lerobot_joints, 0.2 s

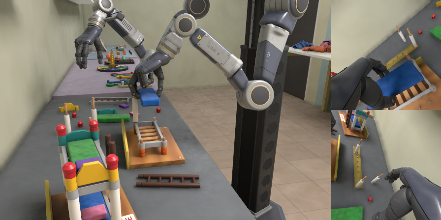R joints 33 44 -11 93 38 -106 -31, 523 -302 252, 0 1 -100, 87 49 0, 87, tips 15 -4 124, 24 98 125, 6 98 125, -10 41 66, -21 39 60. L joints -1 28 -31 107 10 -94 12, 463 5 187, 0 -1 -100, -90 44 0, 51, tips 15 -14 124, 24 -80 126, 6 -80 125, -10 -42 56, -22 -42 50. Torso joints 579. Base. Camera 929 761 426, -55 -78 -32, -82 58 -1
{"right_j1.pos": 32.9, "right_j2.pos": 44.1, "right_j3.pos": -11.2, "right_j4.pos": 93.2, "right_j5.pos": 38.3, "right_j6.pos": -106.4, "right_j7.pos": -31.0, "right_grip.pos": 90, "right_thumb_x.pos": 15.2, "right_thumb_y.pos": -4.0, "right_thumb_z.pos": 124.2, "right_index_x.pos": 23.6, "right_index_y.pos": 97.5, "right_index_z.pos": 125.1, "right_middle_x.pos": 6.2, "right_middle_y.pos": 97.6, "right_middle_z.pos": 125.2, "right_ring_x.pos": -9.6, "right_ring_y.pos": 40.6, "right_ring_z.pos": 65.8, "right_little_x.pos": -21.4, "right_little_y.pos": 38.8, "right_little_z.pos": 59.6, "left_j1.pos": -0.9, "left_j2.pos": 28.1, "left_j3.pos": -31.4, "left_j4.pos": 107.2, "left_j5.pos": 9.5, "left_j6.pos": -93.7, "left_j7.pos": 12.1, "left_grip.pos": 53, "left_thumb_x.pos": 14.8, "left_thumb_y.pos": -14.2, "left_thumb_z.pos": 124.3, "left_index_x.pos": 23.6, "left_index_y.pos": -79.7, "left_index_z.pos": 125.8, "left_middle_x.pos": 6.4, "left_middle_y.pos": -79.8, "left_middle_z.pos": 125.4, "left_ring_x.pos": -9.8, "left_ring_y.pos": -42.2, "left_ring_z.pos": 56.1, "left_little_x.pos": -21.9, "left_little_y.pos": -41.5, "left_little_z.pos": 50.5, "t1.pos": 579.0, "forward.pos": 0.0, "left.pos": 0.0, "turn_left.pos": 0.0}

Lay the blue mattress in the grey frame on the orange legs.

{"right_j1.pos": 32.9, "right_j2.pos": 44.1, "right_j3.pos": -11.2, "right_j4.pos": 93.2, "right_j5.pos": 38.3, "right_j6.pos": -106.5, "right_j7.pos": -30.9, "right_grip.pos": 90, "right_thumb_x.pos": 14.8, "right_thumb_y.pos": -4.0, "right_thumb_z.pos": 124.2, "right_index_x.pos": 23.6, "right_index_y.pos": 97.6, "right_index_z.pos": 125.1, "right_middle_x.pos": 6.2, "right_middle_y.pos": 98.0, "right_middle_z.pos": 125.2, "right_ring_x.pos": -9.6, "right_ring_y.pos": 40.6, "right_ring_z.pos": 65.9, "right_little_x.pos": -21.2, "right_little_y.pos": 38.8, "right_little_z.pos": 59.7, "left_j1.pos": 0.4, "left_j2.pos": 22.5, "left_j3.pos": -32.3, "left_j4.pos": 105.1, "left_j5.pos": 6.5, "left_j6.pos": -86.8, "left_j7.pos": 10.8, "left_grip.pos": 37, "left_thumb_x.pos": 15.5, "left_thumb_y.pos": -25.3, "left_thumb_z.pos": 123.1, "left_index_x.pos": 23.0, "left_index_y.pos": -73.1, "left_index_z.pos": 125.2, "left_middle_x.pos": 6.3, "left_middle_y.pos": -73.4, "left_middle_z.pos": 124.3, "left_ring_x.pos": -9.9, "left_ring_y.pos": -42.4, "left_ring_z.pos": 56.0, "left_little_x.pos": -21.3, "left_little_y.pos": -41.1, "left_little_z.pos": 50.7, "t1.pos": 579.0, "forward.pos": 0.1, "left.pos": 0.0, "turn_left.pos": 0.0}
